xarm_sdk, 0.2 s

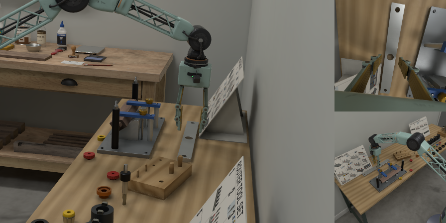R 1014 -164 919, -1 1 -100, -92 38 1, 68. Camera 386 -1909 1558, 28 91 -30, 96 -27 6
arm.set_servo_cartesian([1014.2, -164.3, 918.8, 179.3, 0.2, -112.6])
arm.set_gripper_position(330)

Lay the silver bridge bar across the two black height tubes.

arm.set_servo_cartesian([1014.2, -164.4, 911.9, 180.0, 0.1, -112.6])
